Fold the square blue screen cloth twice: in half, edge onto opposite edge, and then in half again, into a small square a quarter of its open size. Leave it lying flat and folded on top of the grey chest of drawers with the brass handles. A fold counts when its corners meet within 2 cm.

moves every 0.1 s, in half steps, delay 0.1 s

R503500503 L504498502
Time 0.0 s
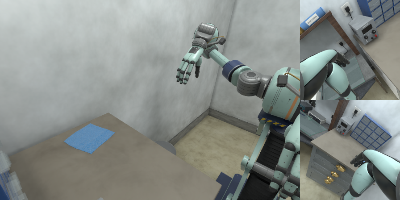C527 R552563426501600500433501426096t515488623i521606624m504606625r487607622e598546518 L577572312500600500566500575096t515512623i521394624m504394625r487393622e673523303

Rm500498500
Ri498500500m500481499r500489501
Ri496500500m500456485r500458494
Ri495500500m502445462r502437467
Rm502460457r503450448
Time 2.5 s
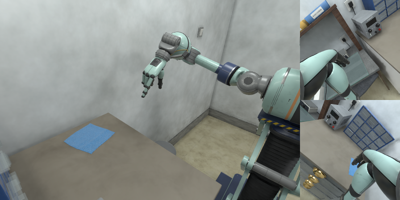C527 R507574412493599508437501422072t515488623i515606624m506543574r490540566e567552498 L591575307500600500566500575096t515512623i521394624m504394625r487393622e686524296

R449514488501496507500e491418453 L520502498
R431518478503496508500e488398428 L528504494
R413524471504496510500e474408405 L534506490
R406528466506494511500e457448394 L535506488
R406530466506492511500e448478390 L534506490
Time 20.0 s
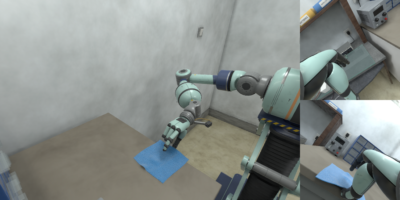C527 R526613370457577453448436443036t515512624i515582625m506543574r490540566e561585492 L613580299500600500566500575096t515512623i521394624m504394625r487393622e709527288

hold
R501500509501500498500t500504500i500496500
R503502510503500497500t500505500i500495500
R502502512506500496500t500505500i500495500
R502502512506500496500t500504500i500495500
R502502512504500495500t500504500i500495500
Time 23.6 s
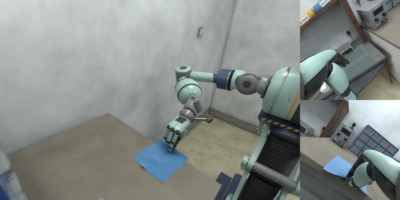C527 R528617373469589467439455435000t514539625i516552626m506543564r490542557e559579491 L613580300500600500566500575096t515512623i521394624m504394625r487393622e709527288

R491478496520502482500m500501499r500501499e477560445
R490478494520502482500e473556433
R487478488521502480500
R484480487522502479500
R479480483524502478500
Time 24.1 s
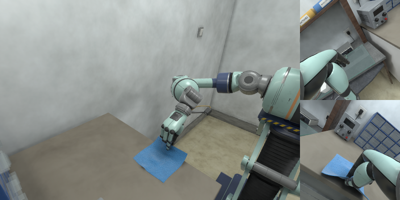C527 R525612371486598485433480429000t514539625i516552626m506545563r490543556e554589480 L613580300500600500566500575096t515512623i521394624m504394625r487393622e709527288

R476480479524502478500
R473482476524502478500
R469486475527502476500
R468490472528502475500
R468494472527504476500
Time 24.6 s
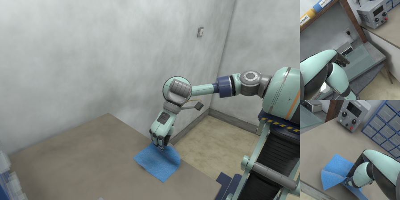C527 R519608365510599510431514428000t514539625i516552626m506545563r490543556e547593455 L613580300500600500566500575096t515512623i521394624m504394625r487393622e709527288

R470498473527504476500
R471502475524502478500
R472506478524502478500
R475510481524504479500
R481512484521502480500
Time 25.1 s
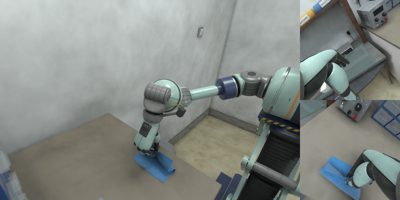C527 R511608358533588533438547437000t514539625i516552626m506545563r490543556e544586429 L613580300500600500566500575096t515512623i521394624m504394625r487393622e709527288

R486514488521502480500
R490514492518502482500
R495516496514502486500
R497522497507502494500
R500522500503502499500
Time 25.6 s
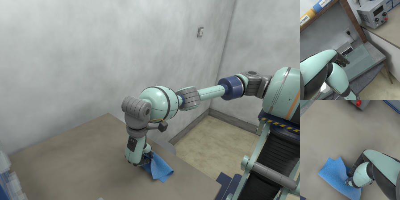C527 R508612354548574546447567448000t514539625i516552626m506545563r490543556e548577409 L613580299500600500566500575096t515512623i521394624m504394625r487393622e709527288

R503514503
hold
hold
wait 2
R509498504
R512498503
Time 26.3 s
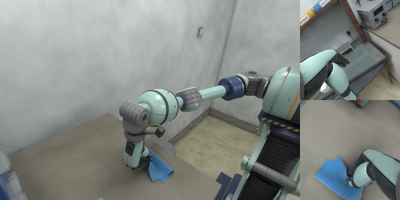C527 R507615354549574546447567449000t514539625i516552626m506545563r490543556e549577407 L613580300500600500566500575096t515512623i521394624m504394625r487393622e709527288

hold
R509500504
hold
hold
R519500501500492500500
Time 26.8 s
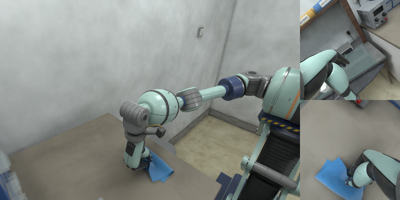C527 R507615353549574546447567449000t514539625i516552626m506545563r490543556e549577407 L613580300500600500566500575096t515512623i521394624m504394625r487393622e709527288

R528500496500486500500
R520498498500490500500
R512498503
R509500506498500499500
R507500505
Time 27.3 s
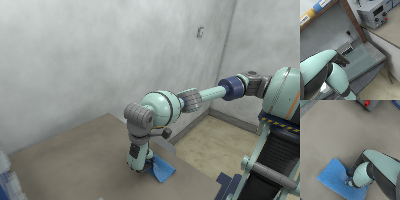C527 R510615352545574550450567445000t514539625i516552626m506545563r490543556e549578407 L613580299500600500566500575096t515512623i521394624m504394625r487393622e709527288

R507498505
R509494506t502508497i501494498m500500502r500500501
R510490506t501499499i500503500m500500504r500499505
R510486506t501491499i499511500m500500508r500496507
R509488506t501490500i498513500m500499509r500497507
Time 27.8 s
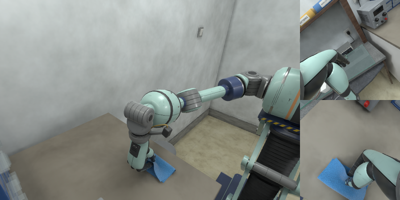C527 R510614352545574550450567445000t514538624i516554626m506545566r490542559e549578407 L613580299500600500566500575096t515512623i521394624m504394625r487393622e709527288

R503492503m500499507r500499506
R501494498499500502500i499504500
R498496495496500505500
R497498492493500508500
R495496491487502512500
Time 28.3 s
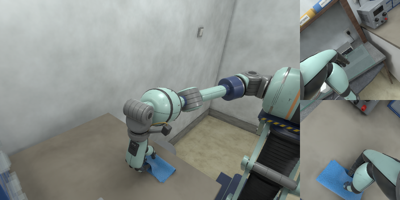C527 R508612351544576548449565444010t515529625i515565626m506544575r490540566e549576406 L613580299500600500566500575096t515512623i521394624m504394625r487393622e709527288

R495492491481502516500
R495482496479502520500
R498472499478504521500
R504472502482516517500e494504519
R507480505490530513500
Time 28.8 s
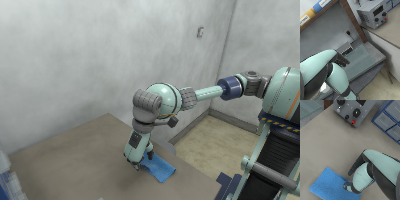C527 R505608348531590532437545437010t515529625i515565626m506544575r490540566e547581415 L613580300500600500566500575096t515512623i521394624m504394625r487393622e709527288

R507484509493538512500
R509488510495540511500
R512492513495544513500
R514494514495546513500
R515496517495548513500
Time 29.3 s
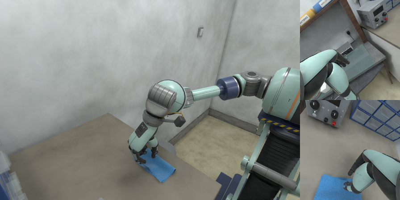C527 R507605349528595516412532464010t515529625i515565626m506544575r490540566e545584422 L613580299500600500566500575096t515512623i521394624m504394625r487393622e709527289

R517498518494548515500
R518502518494550515500e502508501
R520504521494552515500e498492506
R518504520494552515500e496480505
R518506520494552515500e496478498
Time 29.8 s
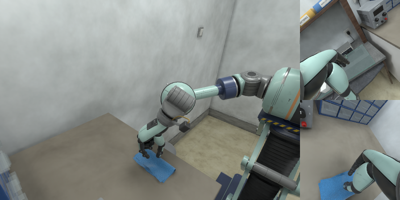C527 R510606353517599500402517508010t515529625i515565626m506544575r490540566e544586428 L613580300500600500566500575096t515512623i521394624m504394625r487393622e709527289

R517508518494550515500e497476492
R514508514495548513500e496462488
R513508512495544513500e497456486
R511506511495544513500e499454480
R509508510494542510500e501454472
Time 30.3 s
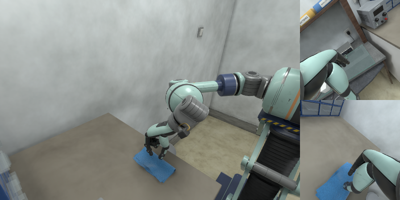C527 R513608357500600491414505550010t515529625i515565626m506544575r490540566e543577431 L613580299500600500566500575096t515512623i521394624m504394625r487393622e709527289

R506504507494540510500e503458467 Le486508497
R505502504497526507500e505476467
R504500502
R503500503500502500500
hold
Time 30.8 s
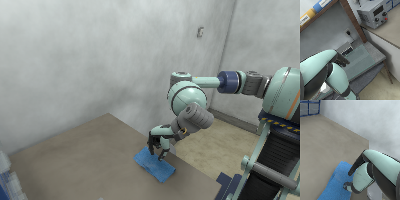C527 R514610357491599489428501569010t515529625i515565626m506544575r490540566e543568429 L613580299500600500566500575096t515512623i521394624m504394625r487393622e709527288

Rt505495500i503504500
Rt506480500i503507500
Rt505478500i503514502
Ri503514502
Ri502514501
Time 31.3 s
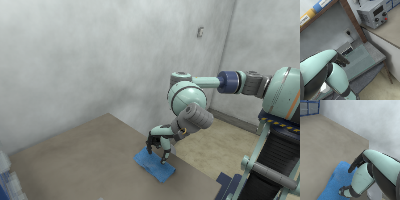C527 R514610357491599489428501570034t521510625i518576627m506544575r490540566e543568429 L613580299500600500566500575096t515512623i521394624m504394625r487393622e709527288

Ri502514500
Ri501513499
Ri501510499
Ri500508499
Ri500506499
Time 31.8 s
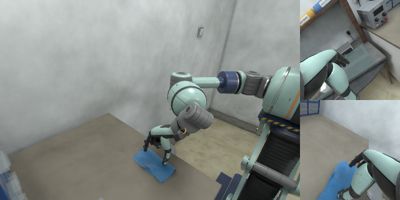C527 R514610357491599489428501570049t521506625i521596627m506544575r490540566e543568429 L613580300500600500566500575096t515512623i521394624m504394625r487393622e709527288

Ri500507498
Ri500506498
hold
hold
R501504503
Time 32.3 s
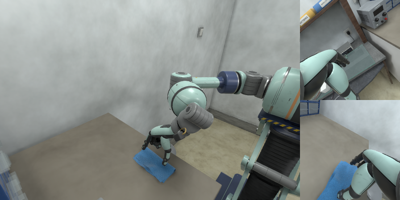C527 R514610357491599489428501570053t521506625i521604625m506544575r490540566e543568429 L613580300500600500566500575096t515512623i521394624m504394625r487393622e709527288

R501514503e503500482 Le486508498
R501526503e503494482
R500532504e502500484
R500530504e502504484
R501524503e502500479 Le486506497
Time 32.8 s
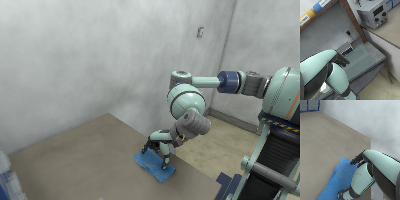C527 R513616358491599489428501570053t521506625i521604625m506544575r490540566e543567430 L613580300500600500566500575096t515512623i521394624m504394625r487393622e709527289

R503514503500502500500e503498476
R504506502e503504476
hold
hold
R503506503500488500500t501500500
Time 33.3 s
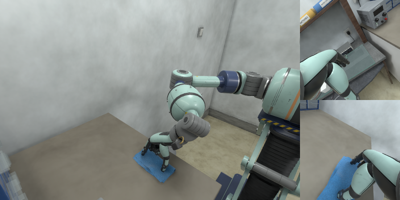C527 R513618357491599489429502570053t521506625i521605624m506544575r490540566e543566430 L613580300500600500566500575096t515512623i521394624m504394625r487393622e709527289

R505508504500476500500t502500500
R505508504503470499500
R503508503503468499500t497499500
R503508503503466499500
R504508506503462499500t494498500
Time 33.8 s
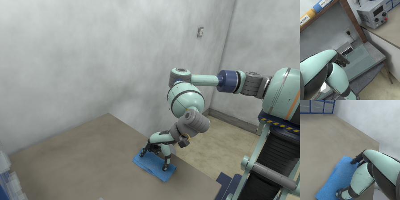C527 R514618358494599487415501552053t525506624i520606624m506544575r490540566e542566435 L613580300500600500566500575096t515512623i521394624m504394625r487393622e709527289

R504508506505458498500t493499500
R501508507507456499500t492500500
R501508507507454499500e500498515
R502510505507452499500t493501500
R501510507509450499500t494502500
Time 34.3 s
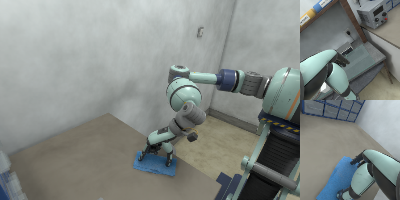C527 R514617358500599489401501515054t522505624i520605624m506544575r490540566e542565445 L613580300500600500566500575096t515512623i521394624m504394625r487393622e709527289

R499510508509448499500t498501501
R500510506508448501500t499500501
R500510506507450503500
R500510506507454503500t498500500
R500510506507456503500
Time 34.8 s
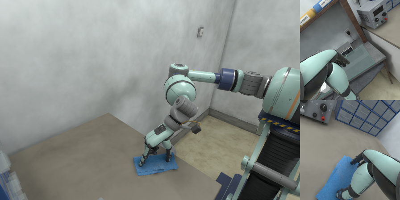C527 R514617359503600496405501469054t525506625i520605624m506544575r490540566e543565454 L613580300500600500566500575096t515512623i521394624m504394625r487393622e709527289

R498510506506458502500
R497510507505460504500
R498510506503464503500
R498510506501468503500e499502493
R497510507501470503500
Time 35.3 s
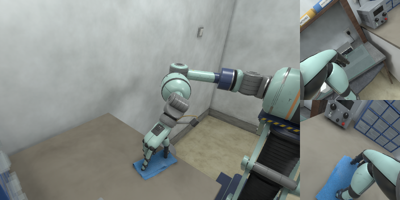C527 R513617359502600500422501437054t525505624i520605625m506544575r490540566e544566460 L613580300500600500566500575096t515512623i521394624m504394625r487393622e709527289

R499510508501472503500
hold
R500510506500494500500
hold
hold
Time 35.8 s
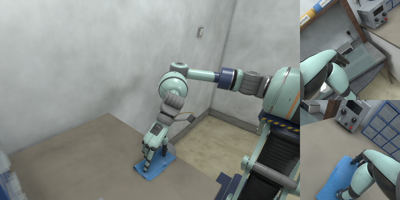C527 R513617360502600501433502426054t525506624i520605625m506544575r490540566e545566462 L613580300500600500566500575096t515512623i521394624m504394625r487393622e709526289

R504510510501498503500
R510510517501496503500
R517510522500494500500
R518510525500494500500
R518510525
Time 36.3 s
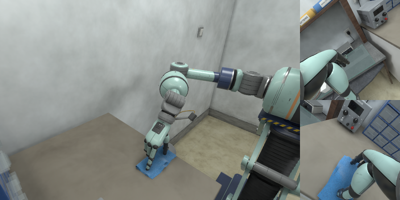C527 R515617362502600501435502424051t523508624i521605624m506544575r490540566e546566465 L613580299500600500566500575096t515512623i521394624m504394625r487393622e709526289

R516510519
R510510513
R506504507
R502486505
R500468504499498502500
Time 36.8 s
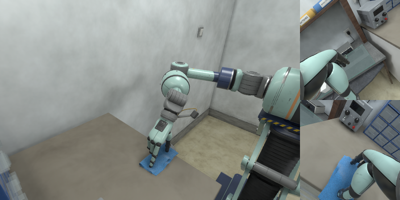C527 R517617365502600501436502424052t522507625i521605625m506544575r490540566e547567468 L613580300500600500566500575096t515512623i521394624m504394625r487393622e709526289

R501472503
R504486502
hold
hold
hold
hold
